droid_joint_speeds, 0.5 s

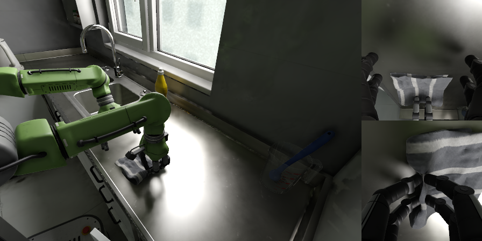R joints -14 0 33 55 151 108 52, 491 -69 36, -2 9 -100, -30 95 9, 1, tips 19 -6 147, 18 11 147, -18 10 147, -18 -6 147. L joints 7 -30 49 65 57 -95 -144, 422 120 37, 15 -45 -88, 95 32 0, 126, tips 18 72 147, 18 -72 146, -18 -72 146, -18 72 146. Torso joints 832. Camera 380 -439 513, 40 71 -59, 89 -46 5

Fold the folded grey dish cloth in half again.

[-0.18, -0.16, 0.34, 0.18, -0.28, 0.51, -0.07, 1.00, 0.000, 0.000, 0.000, 0.000, 0.000, 0.000, 0.000, 0.000, 0.000, 0.000, 0.000, 0.000, 0.00, 0.00, 0.00, 0.00, 0.00, 0.00, 0.00, 0.00, 0.000, 0.000, 0.000, 0.000, 0.000, 0.000, 0.000, 0.000, 0.000, 0.000, 0.000, 0.000, 0.000]
